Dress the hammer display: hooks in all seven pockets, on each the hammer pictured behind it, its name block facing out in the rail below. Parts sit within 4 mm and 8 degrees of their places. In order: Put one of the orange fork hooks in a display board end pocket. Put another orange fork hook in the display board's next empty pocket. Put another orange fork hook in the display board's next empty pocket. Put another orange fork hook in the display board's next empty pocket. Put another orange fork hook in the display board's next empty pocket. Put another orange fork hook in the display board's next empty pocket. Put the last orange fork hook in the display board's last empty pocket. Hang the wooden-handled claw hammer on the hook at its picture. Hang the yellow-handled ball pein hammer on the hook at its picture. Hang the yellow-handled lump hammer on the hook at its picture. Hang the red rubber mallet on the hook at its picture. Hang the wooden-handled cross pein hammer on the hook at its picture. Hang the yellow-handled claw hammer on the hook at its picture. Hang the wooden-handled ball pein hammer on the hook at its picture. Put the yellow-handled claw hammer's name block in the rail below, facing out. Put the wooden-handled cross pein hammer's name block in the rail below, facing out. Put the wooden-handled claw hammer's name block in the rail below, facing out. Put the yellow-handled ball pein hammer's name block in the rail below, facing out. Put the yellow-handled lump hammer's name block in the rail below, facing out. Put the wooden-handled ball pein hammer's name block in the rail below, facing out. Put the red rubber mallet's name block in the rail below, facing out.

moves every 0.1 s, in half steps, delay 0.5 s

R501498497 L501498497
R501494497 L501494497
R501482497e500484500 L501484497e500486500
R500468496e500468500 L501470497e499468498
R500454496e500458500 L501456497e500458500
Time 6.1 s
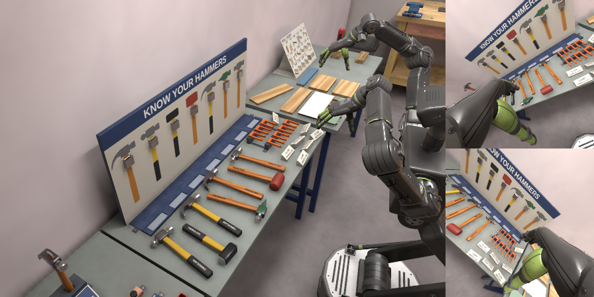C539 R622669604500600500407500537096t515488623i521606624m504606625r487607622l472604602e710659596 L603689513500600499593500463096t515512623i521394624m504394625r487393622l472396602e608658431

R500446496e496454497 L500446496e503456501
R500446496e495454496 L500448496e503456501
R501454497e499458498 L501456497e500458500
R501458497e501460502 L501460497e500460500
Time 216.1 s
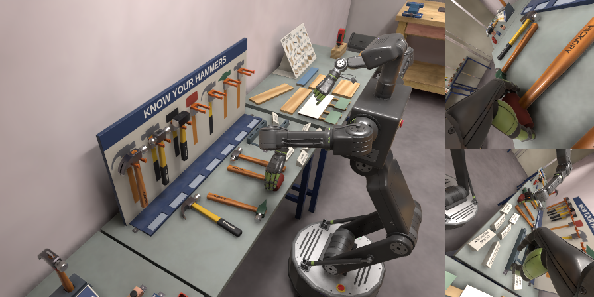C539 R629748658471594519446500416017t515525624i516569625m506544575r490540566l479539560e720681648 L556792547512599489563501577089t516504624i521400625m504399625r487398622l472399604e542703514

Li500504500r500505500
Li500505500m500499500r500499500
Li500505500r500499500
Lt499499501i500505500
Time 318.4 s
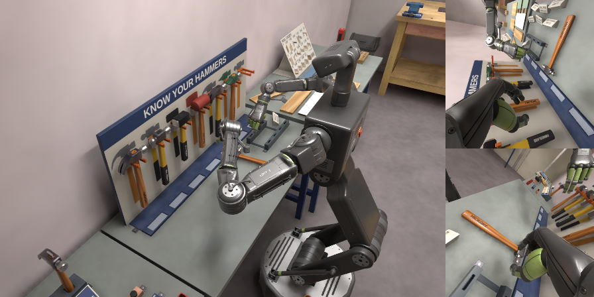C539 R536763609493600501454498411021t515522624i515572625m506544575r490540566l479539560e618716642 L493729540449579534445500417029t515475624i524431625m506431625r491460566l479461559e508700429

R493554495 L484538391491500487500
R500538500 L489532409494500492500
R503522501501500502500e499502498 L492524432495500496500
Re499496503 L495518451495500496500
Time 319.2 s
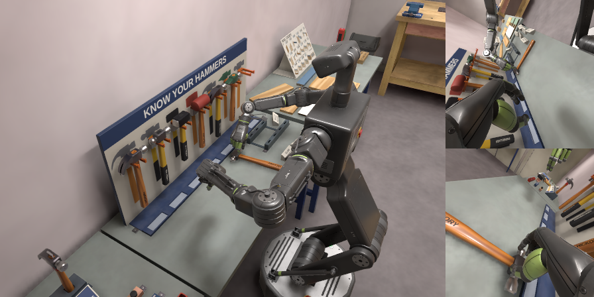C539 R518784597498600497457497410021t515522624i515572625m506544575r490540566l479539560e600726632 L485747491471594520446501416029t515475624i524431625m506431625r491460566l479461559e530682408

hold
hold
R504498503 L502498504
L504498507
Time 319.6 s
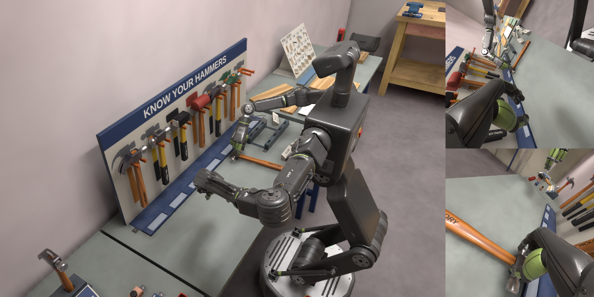C539 R518784597498600498457497410021t515522624i515572625m506544575r490540566l479539560e600726632 L484749486473594519445501416029t515475624i524431625m506431625r491460566l479461559e531681407

R504498503
hold
hold
R503500501
R503512501
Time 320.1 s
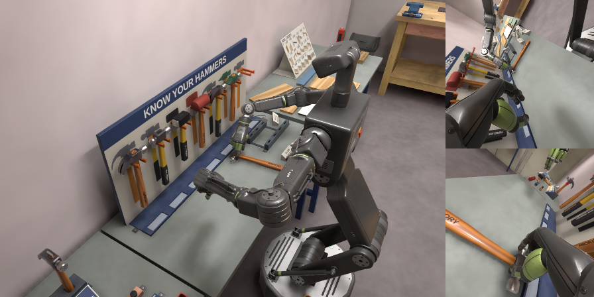C539 R518784598498600498457497410021t515522624i515572625m506544575r490540566l479539560e600726632 L484749486473594518445501416029t515475624i524431625m506431625r491460566l479461559e531682407

R503524501
R503530501
R503530501
R503528501
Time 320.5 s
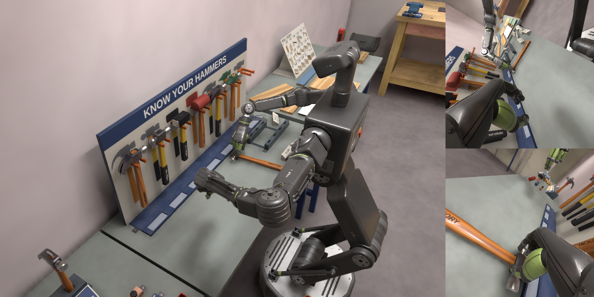C539 R518784598498600498457497410021t515522624i515572625m506544575r490540566l479539560e600726632 L485749487473594518445501416029t515475624i524431625m506431625r491460566l479461559e531682407

R503526501
R502514499
R503504501
hold
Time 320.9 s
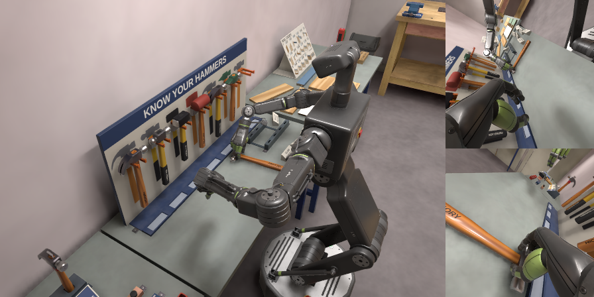C539 R519790598498600498457497410021t515522624i515572625m506544575r490540566l479539560e600728630 L485749487473594518445501416029t515475624i524431625m506431625r491460566l479461559e531682407

hold
Rt500511500i501489500
R503500501
Rt500504500i500498500m500500499l500500499
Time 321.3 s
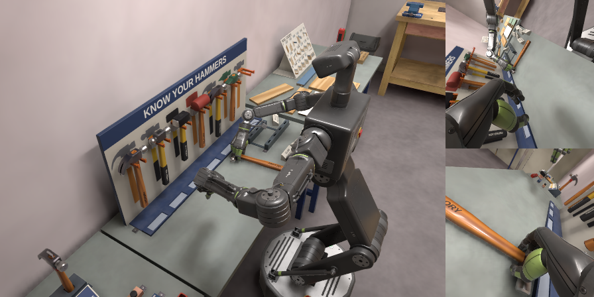C539 R518794598498600498457497410021t515522624i515572625m506544575r490540566l479539560e599730629 L485749487473594518445501416029t515475624i524431625m506431625r491460566l479461559e531682407

Rt501506498i501494498m500500498r500500499l500500498
Rt502514495i502487495m500500497r500500497l501500497
Rt502520493i503481493m500500497
Rm500500497r500500497l501501497
Rt502520494i503481494m500500497r500500497
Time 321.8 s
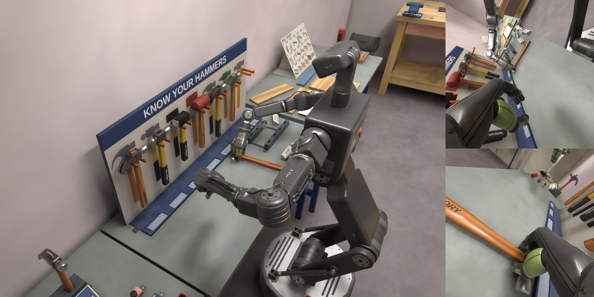C539 R518794598498600498457497410011t515528625i515565626m506543575r490540566l478539560e599730629 L485749487473594518445501416029t515475624i524431625m506431625r491460566l479461559e531682407

Rt502519494m500500497l500500498
Ri502481493m500500497r500500497l500500498
Rm500500497l500500498
Rm500500497r500501497l500501498e502508495
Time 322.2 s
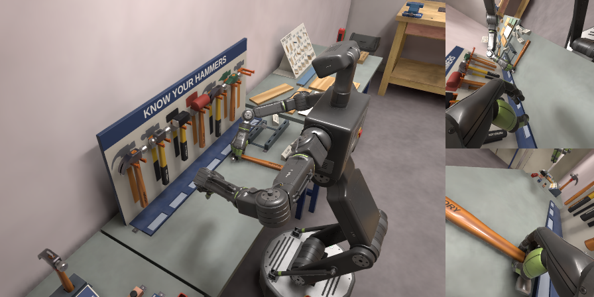C539 R519794598498600498457497410008t515531623i516564624m506544571r490540563l479539557e599730629 L485749487473594518445501416029t515475624i524431625m506431625r491460566l479461559e531682407

Re506522486
Rm500500497r499501498l500501498e508534476
Re508538471
Re507538469
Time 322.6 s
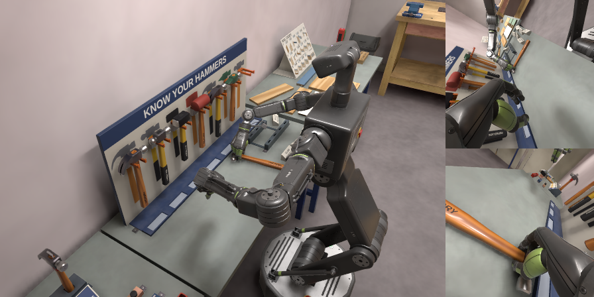C539 R519794598498600498457497410008t515531623i515564625m506544567r491540559l479540554e599730629 L485749487473594518445501416029t515475624i524431625m506431625r491460566l479461559e531682407

R500498500m500501499r500501499l500501499e503536467
Re501536463
Re500534462
Re499530462
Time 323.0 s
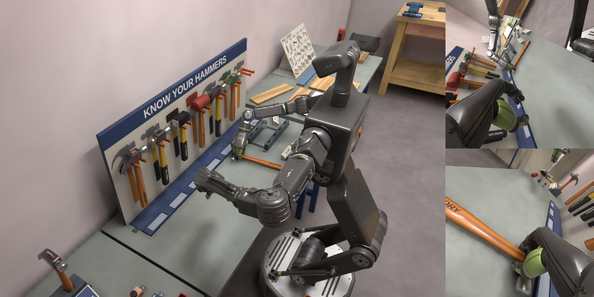C539 R519794598498600498457497410008t515531623i515564625m507544564r490541557l478541552e601736625 L485749487473594518445501416029t515475624i524431625m506431625r491460566l479461559e531681407

R503486501e499522471
R503466501500502500500
R500442500
R501428502501500502500
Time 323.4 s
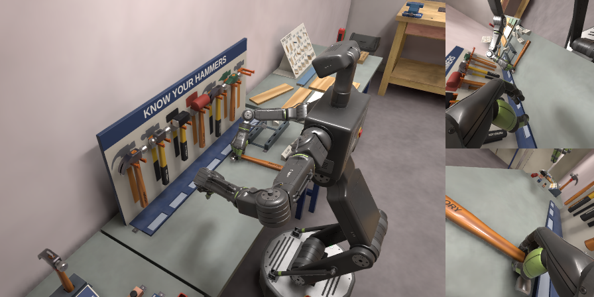C539 R518794598498600498457497410009t515530624i515564625m507545563r490542556l478542551e601744617 L485749487473594518445501416029t515475624i524431625m506431625r491460566l479461559e531682407

R503418501
R501416502503500505500
R497418504506500512500
R495418507511500521500
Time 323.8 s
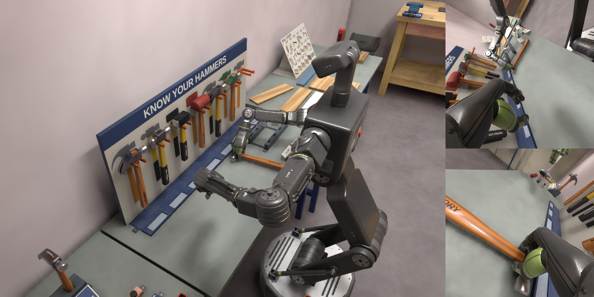C539 R519789598498600498456497410009t515530624i515563625m507545563r490542556l478542551e601746615 L484749487473595518445501416029t515475624i524431625m506431625r491460566l479461559e531682407

R493410513516502530500
R493408517518502534500
R494406523518502534500
R497408529517502532500
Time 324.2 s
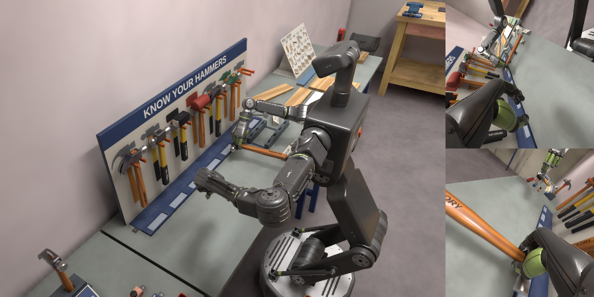C539 R518773598494600501457498410009t515530624i515563624m507545563r490542556l478542551e601743618 L485749487473594518445501416029t515475624i524431625m506431625r491460566l479461559e531682407

R503410537518502534500
R509410543518502534500t500521493i503482494r500501500
R517414550518502534500
R523418553518502534500
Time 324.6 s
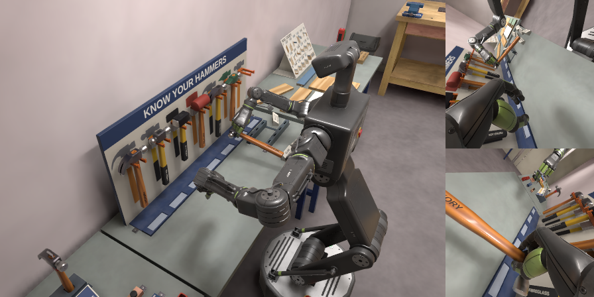C539 R515754602471595513456499410009t516530624i515563624m507545563r490542556l478542551e604740623 L485749487473594518445501416029t515475624i524431625m506431625r491460566l479461559e531682407

R530426559518502534500e547494516
R538430564518502534500
R545438569519502533500
R549444573519502533500
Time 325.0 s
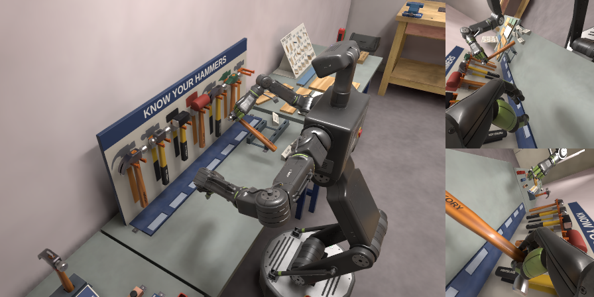C539 R515736612449582525455499411009t516530624i515564625m507545563r490543556l478542551e610736629 L485749487473594518445501416029t515475624i524431625m506431625r491460566l479461559e531682407

R556452577519504533500
R559458580519504533500e579510491
R565464581519504533500e570518479
R567470585519504533500t498520493i503481493
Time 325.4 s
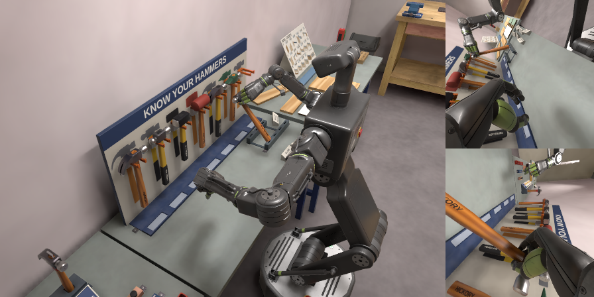C539 R522721626431563536454500411009t516530624i515564625m507545563r490543556l478542551e622735632 L485749487473594518445501416029t515475624i524431625m506431625r491460566l479461559e531681407

R568476587519504533500
R566482588519504533500
R558488585518504531500
R544494581517504527500
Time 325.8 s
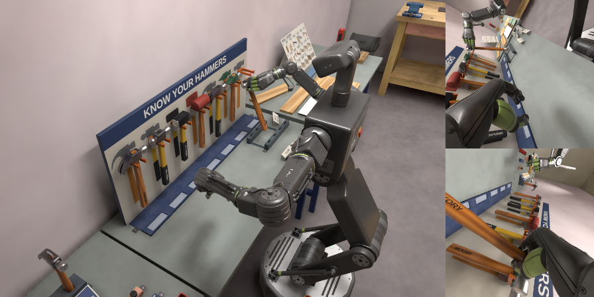C539 R533712643419538544452500412009t517531624i515564625m507545563r490543556l478542551e639736630 L485749487473594518445501416029t515475624i524431625m506431625r491460566l479461559e531682407

R522498568513502520500
R494498548508500512500
R477496530
R478494514
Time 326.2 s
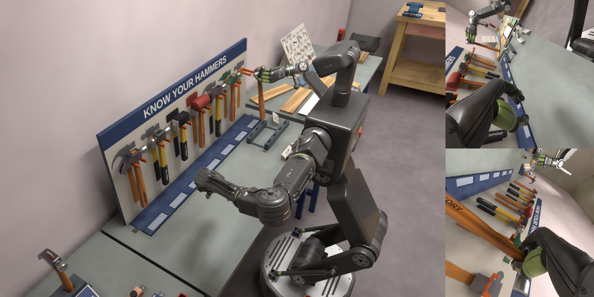C539 R547707662414511549450500413009t516531624i515563625m507545563r490543556l478542551e647742623 L485748487473594518445501416029t515475624i524431625m506431625r491460566l479461559e531682407

R489494506
R496492502
hold
hold
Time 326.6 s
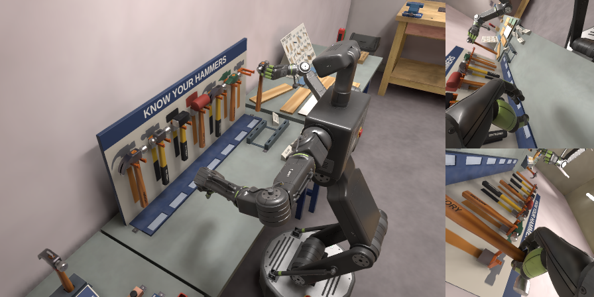C539 R547708674413499550450500413008t516531624i515563624m507545563r490543556l478542551e641744623 L485749487473594518445500416029t515475624i524431625m506431625r491460566l479461559e531682407

R501496497
Rt497520493
hold
hold
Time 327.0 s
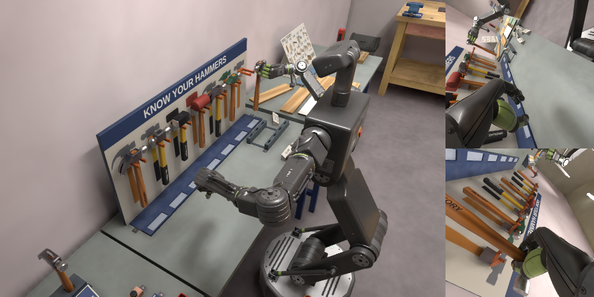C539 R545707675414499550450500414008t516531624i515563624m507545563r490543556l478542551e639743624 L485748487473594518445500416029t515475624i524431625m506431625r491460566l479461559e531682407

hold
R502494495
hold
R503494496
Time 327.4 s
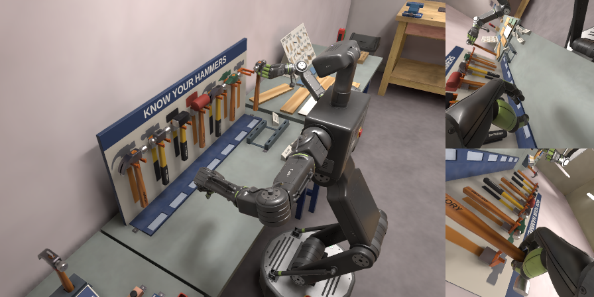C539 R545707675414499550450500414008t516531624i515563624m507545563r490543556l478542551e639743624 L485749487473594518445500416029t515475624i524431625m506431625r491460566l479461559e531682407

hold
hold
R490492503497500495500
R477492508494500492500
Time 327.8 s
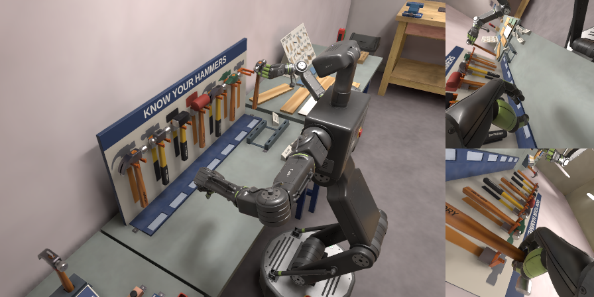C539 R545707675414499550450500414008t515531624i515563624m507545563r490543556l478542551e639743624 L485749487473594518445500416029t515475624i524431625m506431625r491460566l479461559e531682407

R468492512495500494500
R465494516
R467492519
R469494518
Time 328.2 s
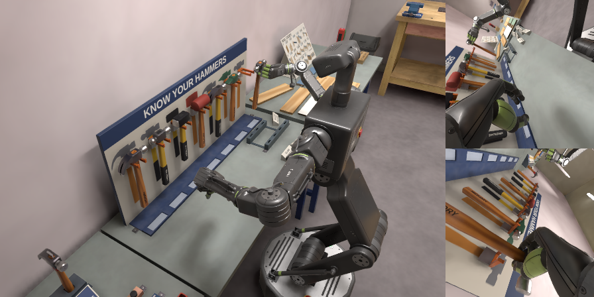C539 R544707675414501550450500414008t515531624i515563624m507545563r490543556l478542551e639742625 L485748487473594518445500416029t515475624i524431625m506431625r491460566l479461559e531682407

R469494518
R471496517
R481500512
R493506504
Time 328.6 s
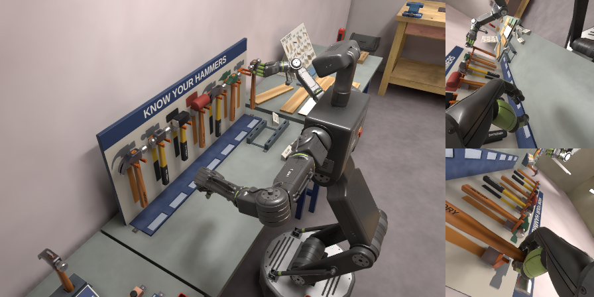C539 R536707679414505550450499414008t515531624i515563624m507545563r490543556l478542551e633739629 L485749487473594518445500416029t515475624i524431625m506431625r491460566l479461559e531682407

R500502500
hold
hold
hold
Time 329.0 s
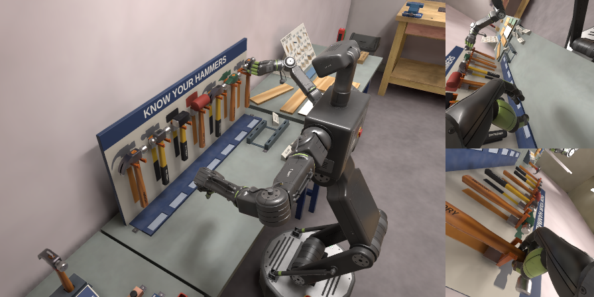C539 R530708683414505550450499414008t515531624i515563624m507545563r490543556l478542551e626737631 L485749487473594518445500416029t515475624i524431625m506431625r491460566l479461559e531682407

R501496497502502499500t499515495i503486495
R501494497504502498500t500505499i501495499
R503494496504502498500t500499500i500501500
R504492498504502500500t499497500i499503500
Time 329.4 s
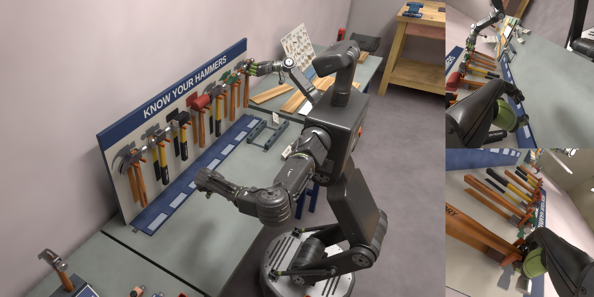C539 R530709684414505550450499414008t515531624i515563624m507545563r490543556l478542551e626737631 L485748487473594518445500416029t515475624i524431625m506431625r491460566l479461559e531681407

R503492496504502500500t498495500i499505500
R503492496504502498500t497483500i499517500m500499505r500498503l500498504
R501492497504502498500t496480500i499521501m500498507r500498506l500499503
Rt495479499i499521500m500498508r500500505l501498506
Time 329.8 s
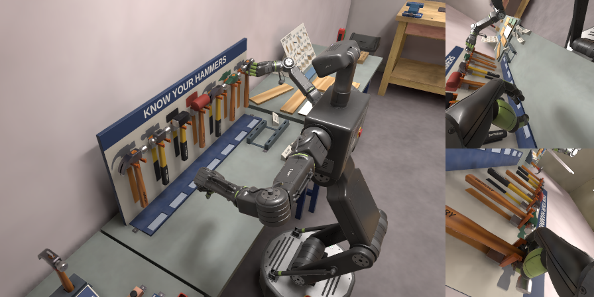C539 R529709684414505551449501414010t517529624i516564625m507545563r490543556l478542551e627737631 L485749487473594518445500416029t515475624i524431625m506431625r491460566l479461559e531681407

R503494501504500498500t492483499i499506500m500500506r500500503l500500503
R504494498t492488499m500501504r500500502l500500503
Rt494495500i499501500m500501503r500499504l501499503
Rt497505500i500496500m500501500r500499503l501499502
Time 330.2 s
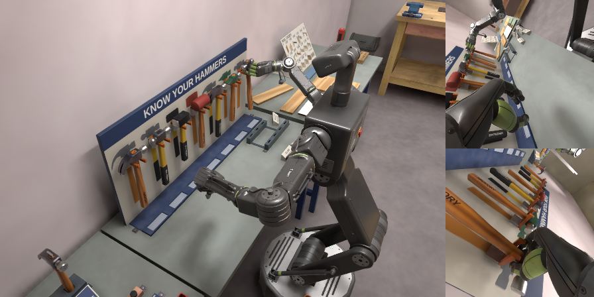C539 R529708683415504553448504415026t520520624i515578625m507543567r490541559l478541553e627737631 L485749487473594518445500416029t515475624i524431625m506431625r491460566l479461559e531681407

R504494498503502501500t498509500i500494500m500500497r500500498l501500498
Rt497509500
R501494497500500500500t496508500i499493500m500500497
Rt495505500i499495500m500500497r500500497l500500498
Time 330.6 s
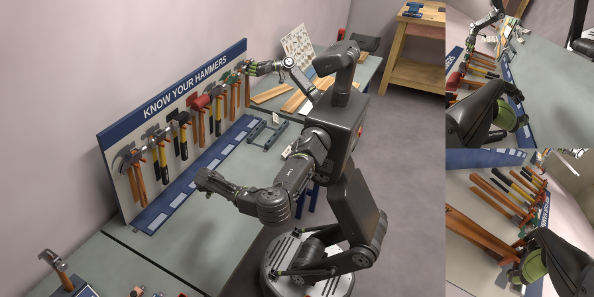C539 R529708683415504553448505415039t518509624i516582625m507543573r490541563l478540558e627737631 L485749487473594518445500416029t515475624i524431625m506431625r491460566l479461559e531681407

Rt495503500i499496500m500500497l500500498
Rt495501500i499498500r500501498l500501499
R504494498i499499499m499500500r500500501
Rt496500499m500500502l500500502
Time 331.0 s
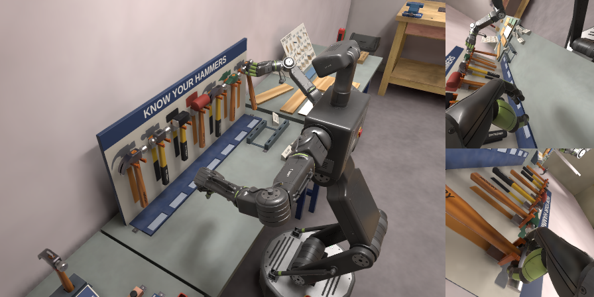C539 R530708684415503553447506415029t520517624i516578626m507544570r490541562l479540556e627737631 L485749487473594518445500416029t515475624i524431625m506431625r491460566l479461559e531681407

Ri499500500r500500503
Rt496499500i499500500m500500503l500499502
Rt496499500m500500501r500500501
R501496497500502500500t499500500i500500499r500500499l500500499
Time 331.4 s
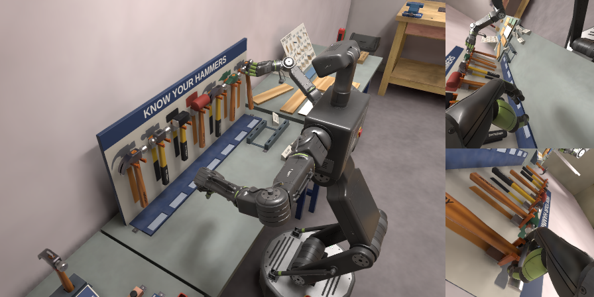C539 R529708684415503553447506415029t520517625i516578626m506544568r490541560l479541554e627737631 L485749487473594518445500416029t515475624i524431625m506431625r491460566l479461559e531681407

R500496500498504501500t500499500i500501500m500500498
R500496500496504502500t499497500i500503500
R500496500497504504500m500500499
R499502498i499503500
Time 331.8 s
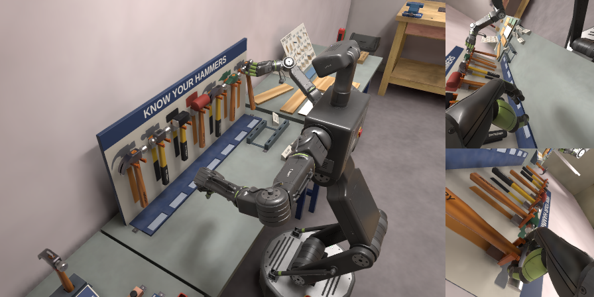C539 R530708684415503553447506415029t520517624i516578626m506544571r491541563l478540557e627737631 L485749487473594518445500416029t515475624i524431625m506431625r491460566l479461559e531681407

R501504497500502500500t496496500
R504506498498500496500t495496500i499504500
R504506498496500493500t495495500
R505506497489500488500t495494500i498505499
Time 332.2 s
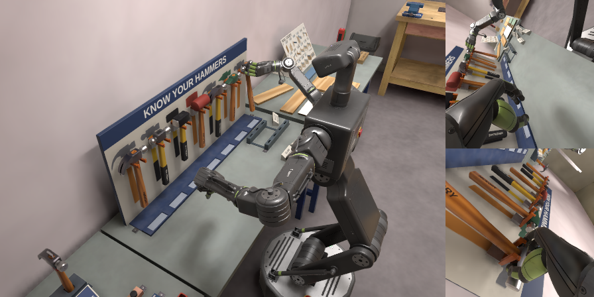C539 R529708684417503556445503417029t524517624i517578626m506544569r491541561l478540555e627738630 L485749487473594518445500416029t515475624i524431625m506431625r491460566l479461559e531681407

R506506495481500485500t495494500
R510504493479500486500t496495500i499505500
R512504492481498490500i499504500
R514504493485496497500t501501500
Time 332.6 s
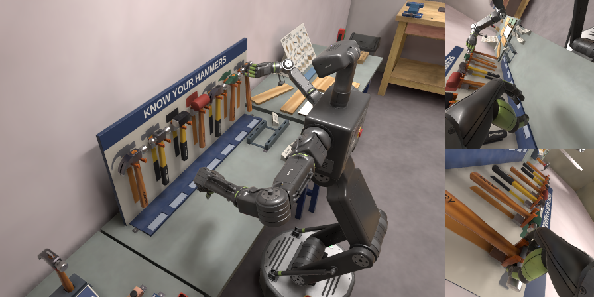C539 R529711684417506556444503417029t522517624i517579626m506544569r491541561l478540555e627738630 L485749487473594518445501416029t515475624i524431625m506431625r491460566l479461559e531681407

R519506493492494502500t503502500i500499500
R528506485500496504500t500502500i500497500m500500503r500500502l500500502
R537502476509498504500t498501500m500500504l501499502
R541496474512500505500t497500500m500500504l501499503
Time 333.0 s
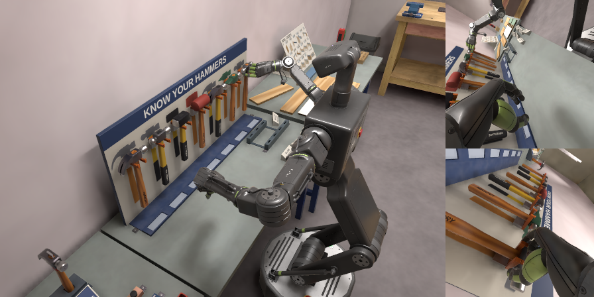C539 R531712683418521554444497417038t517511624i515583625m506544569r491541561l478540555e629735632 L485749487473594518445501416029t515475624i524431625m506431625r491460566l479461559e531682407

R535492477513500507500t498500500r499500502l500500502
R522494486l500500502
R509498495t499500500m500500501r500500502
hold
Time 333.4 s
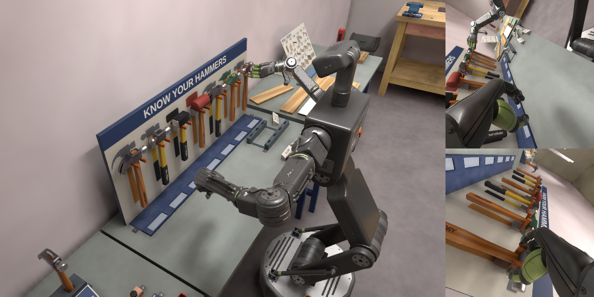C539 R536713680417520551447496415035t518513624i515582625m506543571r491541563l478540557e634737630 L485749487473594518445501416029t515475624i524431625m506431625r491460566l479461559e531682407

R502498499r500499501
hold
hold
hold
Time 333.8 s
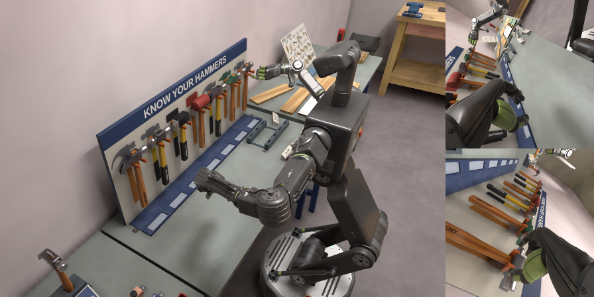C539 R541712676416514552447499415035t516513624i515581625m506544574r490541565l479539559e639740627 L485749487473594518445501416029t515475624i524431625m506431625r491460566l479461559e531682407

hold
R501500502
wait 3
R505498497
R511498494
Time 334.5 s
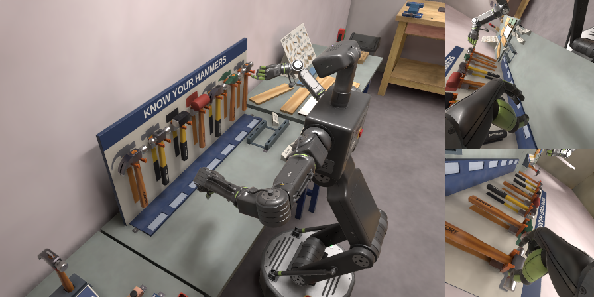C539 R541712677416514552447499415035t515513624i515581625m506543574r490540566l479539560e639740627 L485749487473594518445501416029t515475624i524431625m506431625r491460566l479461559e531682407

R520498487
R529498483
R531496482
R527498483
R519500488
